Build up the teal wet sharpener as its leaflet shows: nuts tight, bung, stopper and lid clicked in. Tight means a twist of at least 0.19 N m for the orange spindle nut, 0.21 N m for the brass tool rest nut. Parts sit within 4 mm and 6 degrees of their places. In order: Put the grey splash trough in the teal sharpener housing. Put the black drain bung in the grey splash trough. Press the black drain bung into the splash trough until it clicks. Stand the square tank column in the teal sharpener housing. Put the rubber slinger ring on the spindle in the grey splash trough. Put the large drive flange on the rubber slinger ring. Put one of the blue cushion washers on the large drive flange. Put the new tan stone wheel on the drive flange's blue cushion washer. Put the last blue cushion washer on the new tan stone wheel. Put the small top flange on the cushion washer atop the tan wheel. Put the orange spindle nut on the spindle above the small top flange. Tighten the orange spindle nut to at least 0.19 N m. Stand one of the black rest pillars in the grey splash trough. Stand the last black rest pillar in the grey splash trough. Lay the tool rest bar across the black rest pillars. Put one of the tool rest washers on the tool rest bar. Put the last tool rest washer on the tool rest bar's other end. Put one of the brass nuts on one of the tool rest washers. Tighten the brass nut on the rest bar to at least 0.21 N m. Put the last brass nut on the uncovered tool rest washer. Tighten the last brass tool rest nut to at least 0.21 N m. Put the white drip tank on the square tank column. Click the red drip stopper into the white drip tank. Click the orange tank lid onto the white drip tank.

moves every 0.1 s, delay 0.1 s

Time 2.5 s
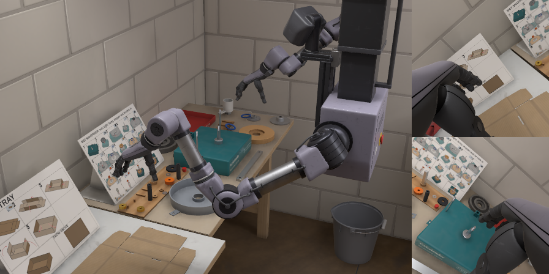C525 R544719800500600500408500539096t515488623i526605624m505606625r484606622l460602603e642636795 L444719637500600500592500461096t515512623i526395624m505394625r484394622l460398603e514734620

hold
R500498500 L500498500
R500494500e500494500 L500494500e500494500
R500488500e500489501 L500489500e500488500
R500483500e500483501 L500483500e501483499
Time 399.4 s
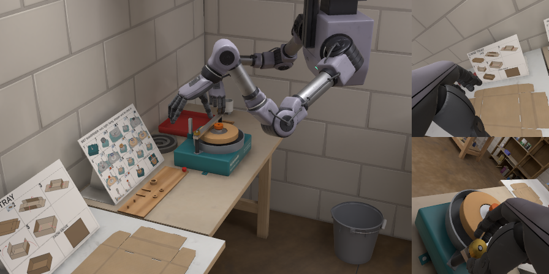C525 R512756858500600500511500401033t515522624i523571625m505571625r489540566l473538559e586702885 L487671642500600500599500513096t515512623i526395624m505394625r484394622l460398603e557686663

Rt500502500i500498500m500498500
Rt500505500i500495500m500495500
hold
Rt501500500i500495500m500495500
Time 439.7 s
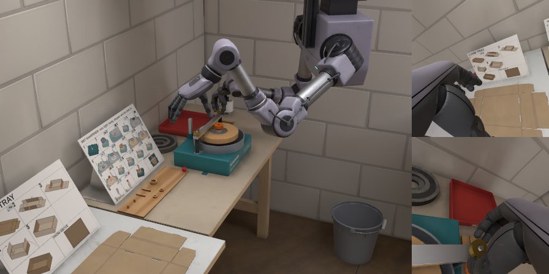C525 R511756858500600500443500582029t515524624i522568625m505567625r489540566l473538560e604730841 L487671642500600500599500513096t515512623i526395624m505394625r484394622l460398603e557686663

Ri500496500m500495500
Rt500498500i500496500m500501500
Ri500496500
Ri500496500m500501499
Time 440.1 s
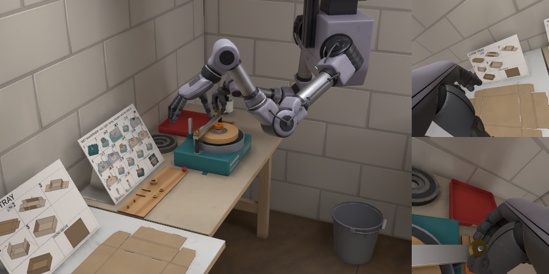C525 R511756858500600500443500582027t515523624i522564625m505567625r489540566l473538560e604730841 L487671643500600500599500513096t515512623i526395624m505394625r484394622l460398603e557686663

Rt501512498i500495499m500492498r500500499l500500499
R501501500t502525493i499489496m500486495r500500497l500500497
Rt503532489i499485494m500484494
Rt502525492i499488495m500488495r500500497
Rt502527490i499487495m500486494r500500497l500500498
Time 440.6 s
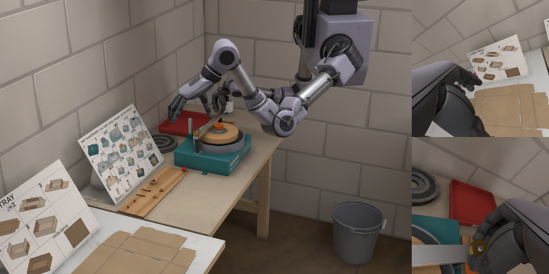C525 R511756858500600500443500582021t515527624i522562625m505564625r489540563l473538557e604730841 L487671642500600500599500513096t515512623i526395624m505394625r484394622l460398603e557686663

R501500500t503531488i499485494m500484493l500500498
Rt504534486i499483494m500483492r500500497l500500498
R501500500500501500500m500482492r500501497l500500498
R501500500500509500500l500501498
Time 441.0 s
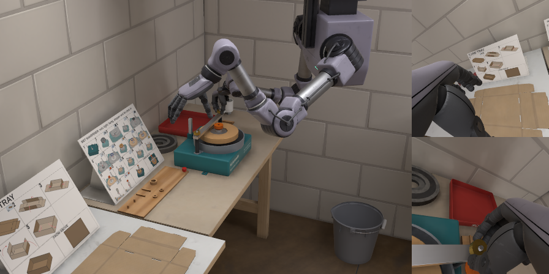C525 R511756858500600500444500583021t515527624i522563625m505564625r488541559l473538554e604730841 L487671642500600500599500513096t515512623i526395624m505394625r484394622l460398603e557686663

R500500501500519500500t503533486i499483493r500501497l500501498
R500500501500524500500
R501500501500524500500r500501498l500501498
R501500501500524500500t508534486
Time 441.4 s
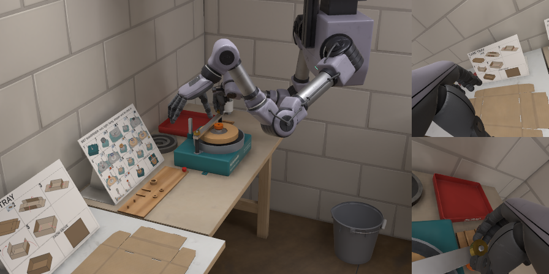C525 R510756858499600500471500596020t510527623i522561624m505564625r488542556l473539552e597731835 L487671642500600500599500513096t515512623i526395624m505394625r484394622l460398603e557686663

R502500501500524499500
R502500501500524499500t512534486i499485494m500481491r500501500l500501499
R502500501500523499500
R503500501500515499500t516534486
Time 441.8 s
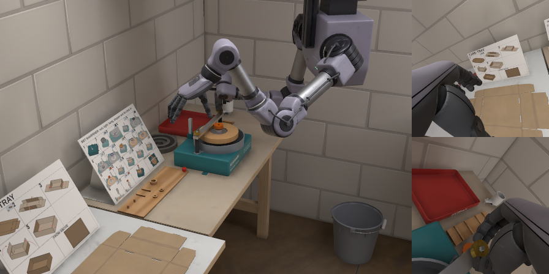C525 R510756859500600500503500600020t507527623i522561624m505565625r488543556l472540551e588731831 L487671642500600500599500513096t515512623i526395624m505394625r484394622l460398603e557686663

hold
hold
Rt503530487i499487495m500480490
Rt498520493i499491497m500484493
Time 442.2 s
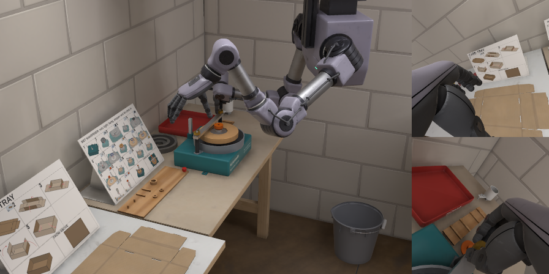C525 R509756859500600500508500600003t526542619i521557623m505564625r488543556l472540551e587730831 L487671643500600500599500513096t515512623i526395624m505394625r484394622l460398603e557686663

Rt496498501i500499499m500495498
R505501496t495483506i500503501m500503501
Rt495483506m500504501
Rt495483506i500502501m500504501
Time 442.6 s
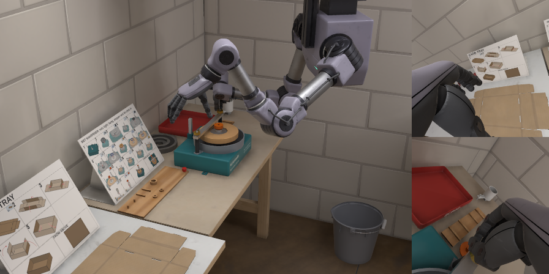C525 R510756860499600501509500600002t528545618i522559624m505564625r488543556l472540551e587730831 L487671643500600500599500513096t515512623i526395624m505394625r484394622l460398603e557685663

Rt495485505i500502500m500503500
Rt494482505i500504500m500504500
Rt492474506i501508501m500507500r500499503l500499502
Rt486466506i501513501m500509500r500499505l500499504
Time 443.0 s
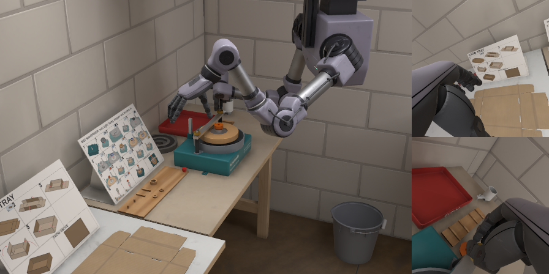C525 R510756859500600500509500600025t524528623i522566625m505571625r488542557l472540552e587730831 L487671643500600500599500513096t515512623i526395624m505394625r484394622l460398603e557686663

Rt484464503i501514501m500510500r500499505l500499504
Rt492482500i501514501m500511500r500499505l500499505
Rt499496500i501511500m500509500r500499505l500499504
Rt502504500r500498504l500499504
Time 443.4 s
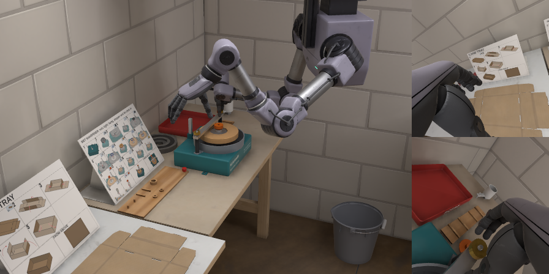C525 R511756859500600500508500600062t513504624i524581626m505582625r489541563l473538557e587730831 L487671642500600500599500513096t515512623i526395624m505394625r484394622l460398603e557686663

Rt502505500
Rr500499501
R500497500500498500500
R500495500500495500500
R500494500500493500500
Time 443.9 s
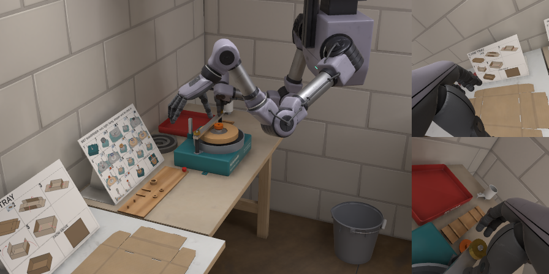C525 R511756859500600500506500600060t515509624i524584625m505584625r489540566l473538559e588731831 L487671642500600500599500513096t515512623i526395624m505394625r484394622l460398603e557685663

R500494500500492500500
R500493500500492500500
R500493500500493500500
R500493500500493500500
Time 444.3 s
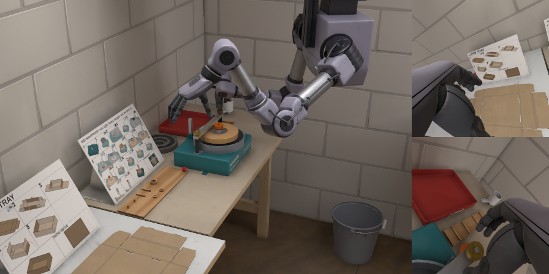C525 R511753859500600500495500600060t515509624i524584625m505584625r489540566l473538559e590731832 L487671642500600500599500513096t515512623i526395624m505394625r484394622l460398603e557686663

R499492502500494501500
R499487510500496501500
R499485522500498501500
R500493538501499500500
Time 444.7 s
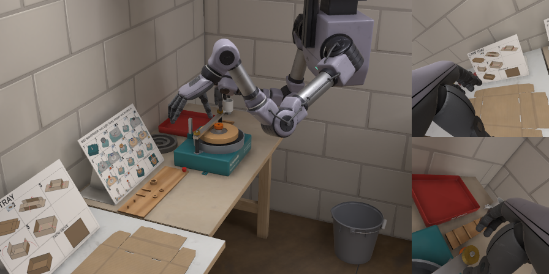C525 R510748862499600500488500599060t515509624i524584625m505584625r489540566l473538559e590729839 L487671642500600500599500513096t515512623i526395624m505394625r484394622l460398603e557685663

R501505549
R501513554501500499500
R501516552501500499500
R502517552501500499500
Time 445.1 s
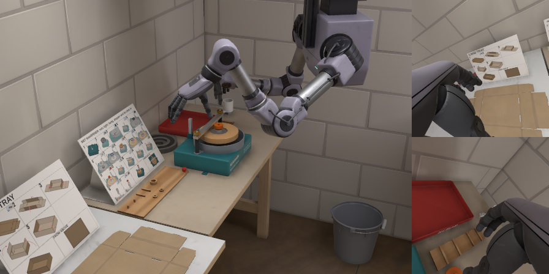C525 R510752885501600501487499599060t515509624i524584625m505584625r489540566l473538559e594721863 L487671643500600500599500513096t515512623i526395624m505394625r484394622l460398603e557685663

R503517553501501499500
R504517553
R506517553
R508517554500500500500
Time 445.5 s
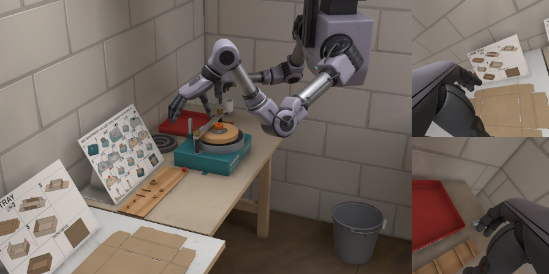C525 R511759905502600502488498599060t515509624i524584625m505584625r489540566l473538559e597710879 L487671642500600500599500513096t515512623i526395624m505394625r484394622l460398603e557685663

R508516553
R509515552500500500500
R511514552
R513513552500500501500
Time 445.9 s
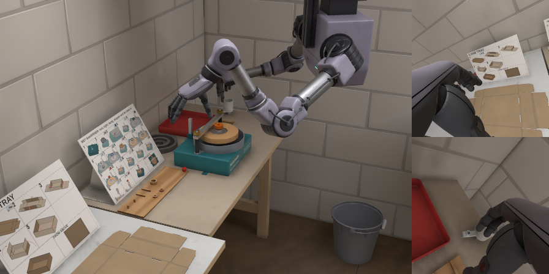C525 R515765927503600501488499599060t515509624i524584625m505584625r489540566l473538559e597701887 L487671642500600500599500513096t515512623i526395624m505394625r484394622l460398603e557685663

R515512551
R515511549500500502500
R514510544
R511508534500500501500
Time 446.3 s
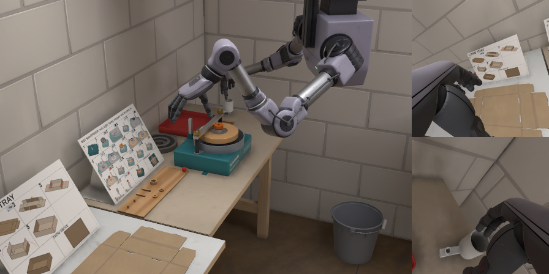C525 R521770949501600500488500599060t515509624i524584625m505584625r489540566l473538559e594698890 L487671643500600500599500513096t515512623i526395624m505394625r484394622l460398603e557686663

R508505521500500501500
R504503510
hold
hold
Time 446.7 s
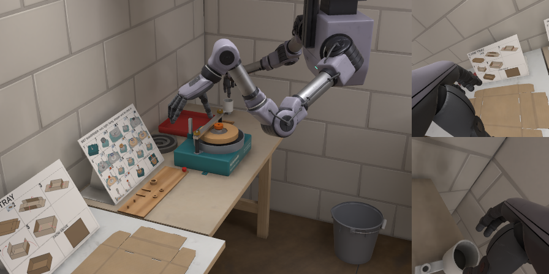C525 R523771957500600499488501599060t515509624i524584625m505584625r489540566l473538559e593697890 L487671643500600500599500513096t515512623i526395624m505394625r484394622l460398603e557686663

hold
hold
hold
R500508499t500497500i500503500m500503500
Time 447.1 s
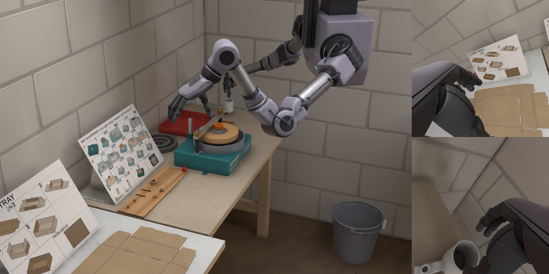C525 R523772957500600500488500599060t515509624i524584625m505584625r489540566l473538559e593698890 L487671643500600500599500513096t515512623i526395624m505394625r484394622l460398603e557686663

R500516499t500495500i501505500m500505500
R500520498
R500520499
R500517500i500501500
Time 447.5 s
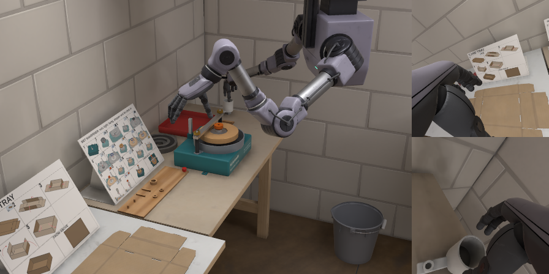C525 R523779957500600500488500599069t515505624i524588625m505589625r489540566l473538559e588703884 L487671643500600500599500513096t515512623i526395624m505394625r484394622l460398603e557686663

R500514500
R500511500
R500507500
hold
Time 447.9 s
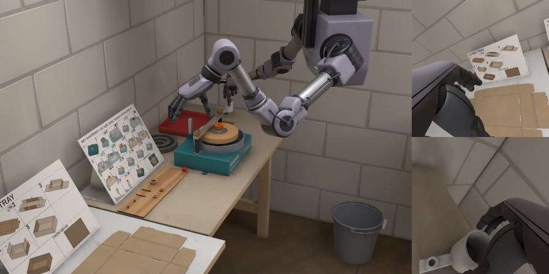C525 R523784957500600500488500599070t515504624i524589625m505589625r489540566l473538559e584705881 L487671642500600500599500513096t515512623i526395624m505394625r484394622l460398603e557686663

R500501500
hold
hold
Rt500503500i500498500m500498500
Rt500506500i499494500m500495500
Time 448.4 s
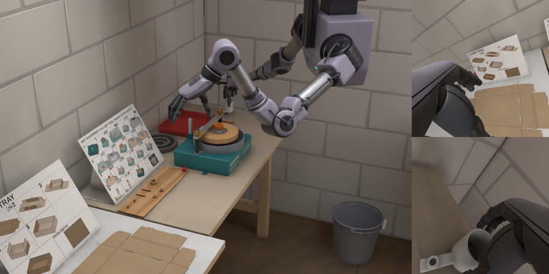C525 R523784956500600500488500599068t515505624i524588625m505588625r489540566l473538559e584705881 L487671642500600500599500513096t515512623i526395624m505394625r484394622l460398603e557686663

Rt500506500
Rt500506500i499495500m500495500
Rt500505500i500495500m500495500
Rt500505500i500495500m500495500
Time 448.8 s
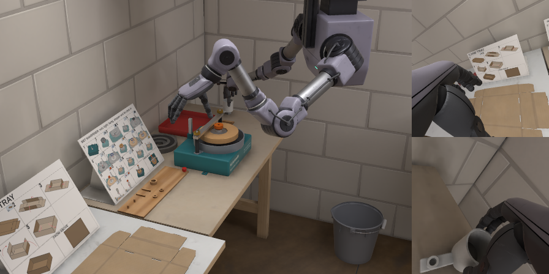C525 R523784956500600500488500599055t515512624i524582625m505583625r489540566l473538559e584705881 L487671642500600500599500513096t515512623i526395624m505394625r484394622l460398603e557686663

Rt500504500i500495500m500495500
Rt500499500i500500501m500495500
Rt500502500i500499500m500499500
Rt501510499i500496499m500497499r500501499l500500499
Rt501518498i499492499m500494498r500500497l500500497
Rt501519498i499492499m500492498
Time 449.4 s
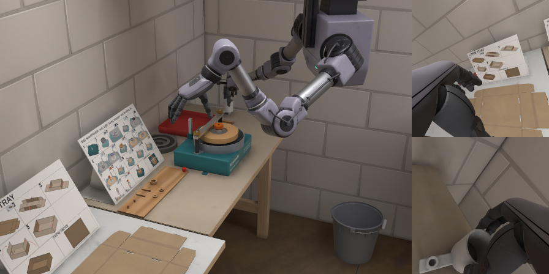C525 R523784956500600500488500599050t515514624i523579625m505579625r489540565l473538558e584705881 L487671642500600500599500513096t515512623i526395624m505394625r484394622l460398603e557686663

R500498500i499490499m500491498r500500497
R500492500r500500497l500500498
R499486500500499500500l500500498
R497482498500495500500t502518497m500491498r500500497l500500498
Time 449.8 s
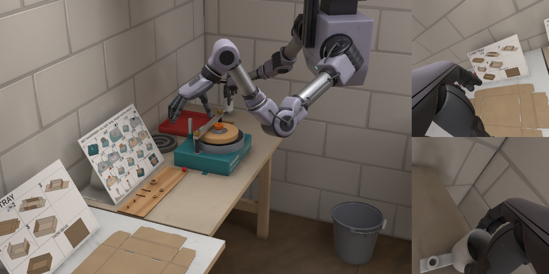C525 R523781956500600500488500599049t514514624i523579625m505579625r489540561l473538555e587704883 L487671642500600500599500513096t515512623i526395624m505394625r484394622l460398603e557685663

R494479494500491499500r500501497l500501498
R489478486500487499500
R482477477500483499500r500501498l500501498
R477479468499482499500
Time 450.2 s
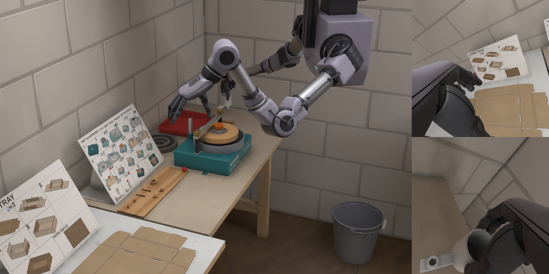C525 R519772951501600501470499595049t515515624i523579625m505579625r488541558l473539553e595698890 L487671643500600500599500513096t515512623i526395624m505394625r484394622l460398603e557685663

R474480463499482499500
R473481459499482500500r500501499l500501499
R473480457499481500500
R474481456499482500500
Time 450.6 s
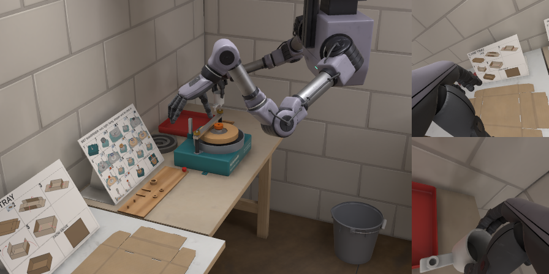C525 R508764934502600501446500584049t515515624i523579625m505579625r488542556l472540551e598694893 L487671642500600500599500513096t515512623i526395624m505394625r484394622l460398603e557685663

R475482456499482500500
R477482456499483500500
R478481455499483500500
R480481455499483500500
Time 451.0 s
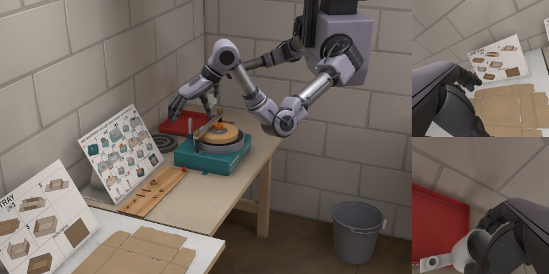C525 R498756914502600501426501567049t515515624i523579625m505579625r488542556l472540551e598695892 L487671642500600500599500513096t515512623i526395624m505394625r484394622l460398603e557686663

R481481454499483500500
R482481454499483500500
R483480455499483500500
R484479454499482500500
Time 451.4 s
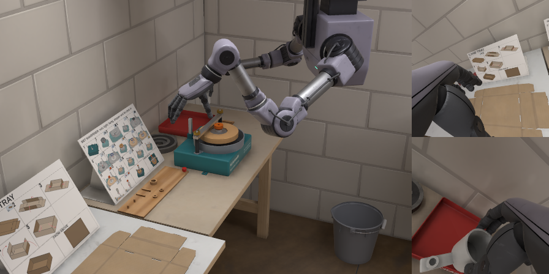C525 R491747894502600501411501546049t515515624i523579625m505579625r488542556l472540551e594700888 L487671642500600500599500513096t515512623i526395624m505394625r484394622l460398603e557686663

R485479454499482500500
R486479453499482501500
R486478453499482501500
R488479454499482500500
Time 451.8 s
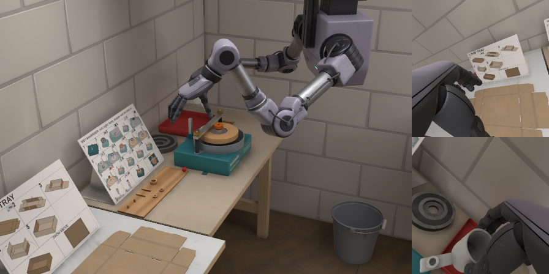C525 R485738874501600501402500521049t515515624i523579625m505579625r488542556l472540551e588707881 L487671642500600500599500513096t515512623i526395624m505394625r484394622l460398603e557686663

R488479455499482500500
R489481455499482500500
R489482455499481501500
R490485459499482501500
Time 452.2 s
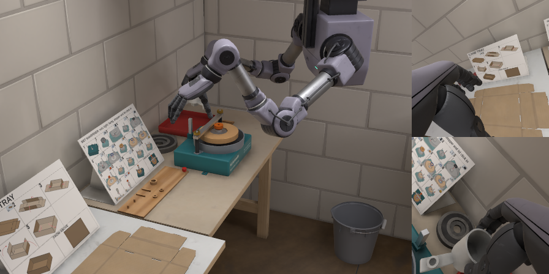C525 R480729853499600500400499491049t515515624i523579625m505579625r488542556l472540551e579714868 L487671642500600500599500513096t515512623i526395624m505394625r484394622l460398603e557686663

R491488462499482500500
R492493465500481500500
R494499471500482500500
R496507480500485500500
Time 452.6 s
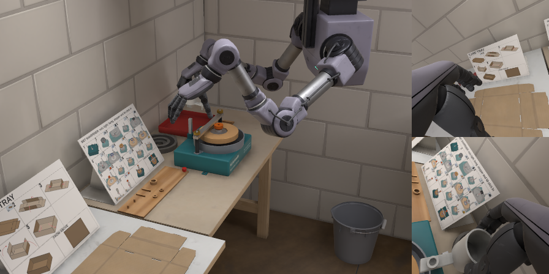C525 R477727840500600500406500467049t515515624i523579625m505579625r488542556l472540551e571718856 L487671642500600500599500513096t515512623i526395624m505394625r484394622l460398603e557686663

R497513489500488499500
R499515495500493499500
R500514499500497500500
R501509500
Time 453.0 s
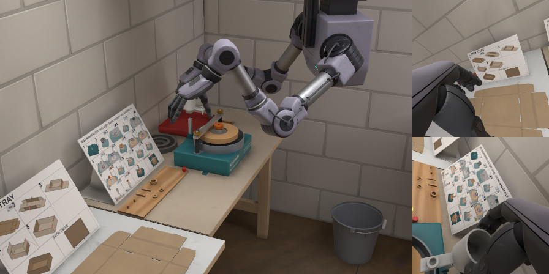C525 R477733837500600500410500456049t515515624i523579625m505579625r488542556l472540551e570719853 L487671643500600500599500513096t515512623i526395624m505394625r484394622l460398603e557686663

R500503500
hold
hold
R500501501500501499500
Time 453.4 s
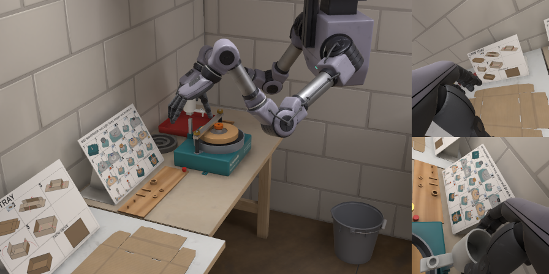C525 R477734837500600500410500456049t515515624i523579625m505579625r488542556l472540551e571719853 L487671642500600500599500513096t515512623i526395624m505394625r484394622l460398603e557686663

R500503501499502499500
R500506500
R501509500500501500500
R500510500
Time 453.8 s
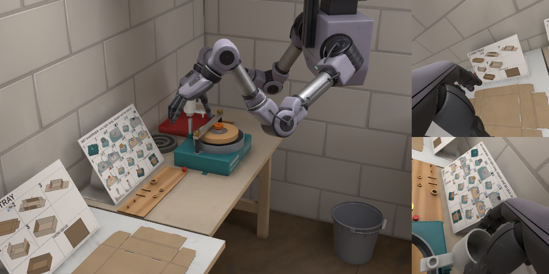C525 R477736837501600499409501458049t515515624i523579625m505579625r488542556l472540551e572720853 L487671643500600500599500513096t515512623i526395624m505394625r484394622l460398603e557686663

R500509500
R500508501
R500507501
R500506500
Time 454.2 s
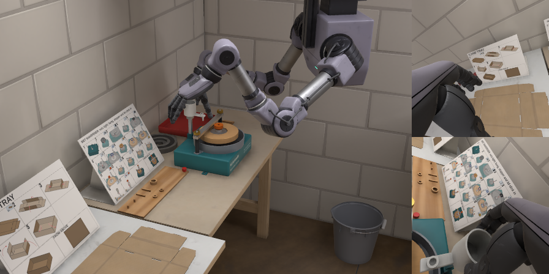C525 R477740837501600500409501458049t515515624i523579625m505579625r488542556l472540551e573721852 L487671642500600500599500513096t515512623i526395624m505394625r484394622l460398603e557686663

R500506500
R500507500
R500507500
R500508499
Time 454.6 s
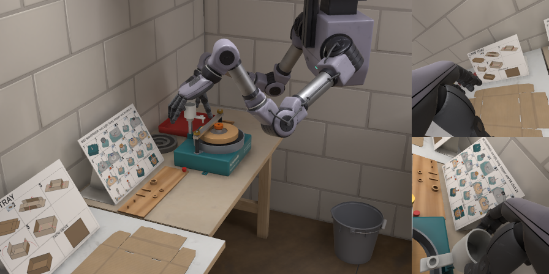C525 R477743837501600500409501458049t515515624i523579625m505579625r488542556l472540551e574721851 L487671642500600500599500513096t515512623i526395624m505394625r484394622l460398603e557686663

R500507500
R500504500
hold
hold
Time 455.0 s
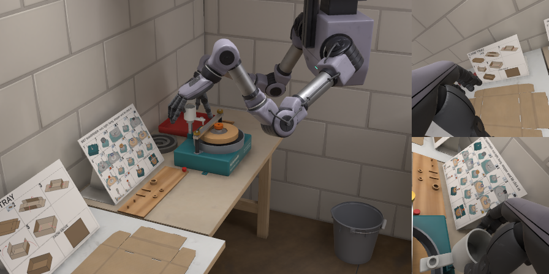C525 R477744837501600500409501458049t515515624i523579625m505579625r488542556l472540551e574722851 L487671643500600500599500513096t515512623i526395624m505394625r484394622l460398603e557685663

Rt501514498i500493499m500493499
Rt500505500i500498500m500498500
Rt500499500i500501500m500501500
hold
Rt500499500i500501500m500501500
Ri500501500m500501500
Rt500497500i500503500m500503500
Rt500493500i501506500m500506500r500499503l500499502
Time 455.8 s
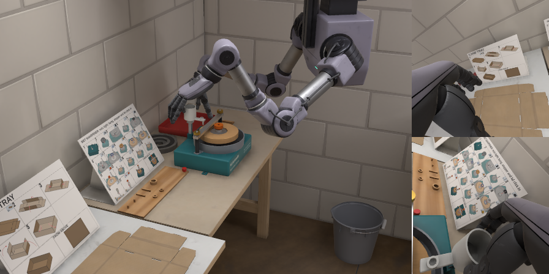C525 R477745837501600500409501458056t514511624i524582625m505582625r488542556l472540551e574722851 L487671642500600500599500513096t515512623i526395624m505394625r484394622l460398603e557686663

Ri501506500m500506500r500499505l500498505
Rt501496500r500498506l501498506
Rm500502500r500499506l500499505
Rr500499505l500500503
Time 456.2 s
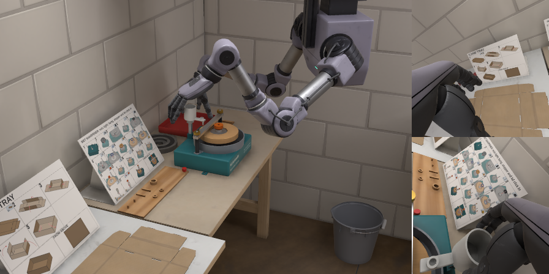C525 R477745837501600500409501458066t515506624i524587625m505587625r489540563l473538557e574722851 L487671642500600500599500513096t515512623i526395624m505394625r484394622l460398603e557686663

R500499500l500500502
R500493500
R500487500
R500483500500501500500
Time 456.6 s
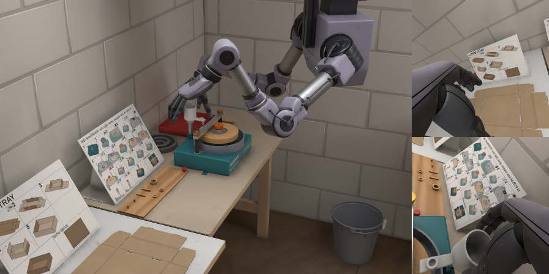C525 R477742837501600500409501458066t515506624i524587625m505587625r489540566l473538559e573721851 L487671642500600500599500513096t515512623i526395624m505394625r484394622l460398603e557685663

R499482500501503500500
R498479499502506501500
R497478498502508501500
R497482498502507501500
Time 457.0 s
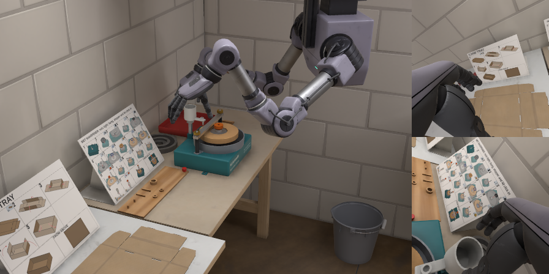C525 R476733837500600501406500465066t515506624i524587625m505587625r489540566l473538559e571721850 L487671642500600500599500513096t515512623i526395624m505394625r484394622l460398603e557686663

R497486499502505500500
R498492499501503500500
R499498500
hold
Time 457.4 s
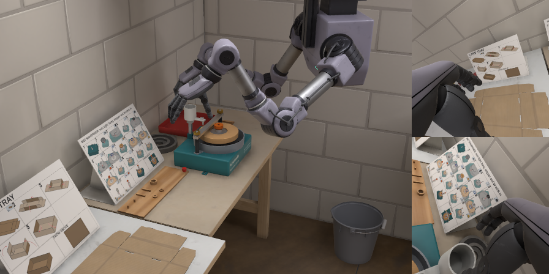C525 R475730837499600503405500470066t515506624i524587625m505587625r489540566l473538559e568721847 L487671642500600500599500513096t515512623i526395624m505394625r484394622l460398603e557686663

hold
B500501500
B501508500
B502521500
B504535500
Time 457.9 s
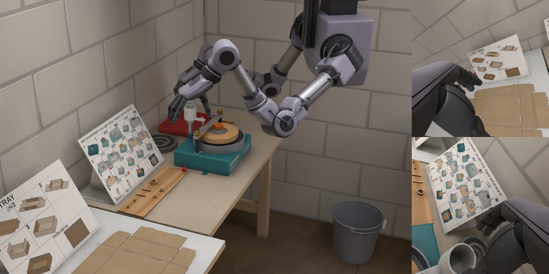C525 R475730834500600503405501470066t515506624i524587625m505587625r489540566l473538559e569721843 L487671639500600500599500513096t515512623i526395624m505394625r484394622l460398603e557686659

B505548499
B506557499
B506560499
B506559500
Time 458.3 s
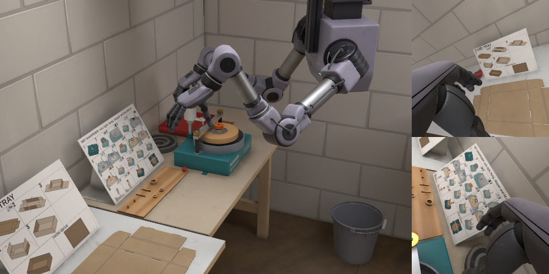C525 R476730810500600503405500470066t515506624i524587625m505587625r489540566l473538559e569721820 L487671616500600500599500513096t515512623i526395624m505394625r484394622l460398603e557686637

B506555500
B505549499
B504538499
B502524500
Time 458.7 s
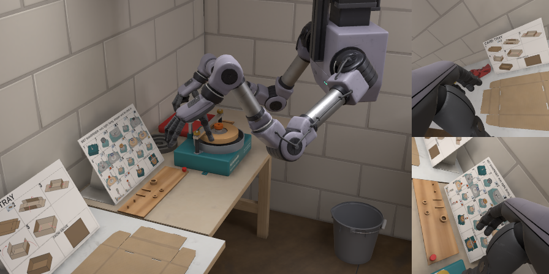C525 R477730791500600503404500470066t515506624i524587625m505587625r489540566l473538559e570721799 L488671597500600500599500513096t515512623i526395624m505394625r484394622l460398603e558685616

hold
hold
hold
hold
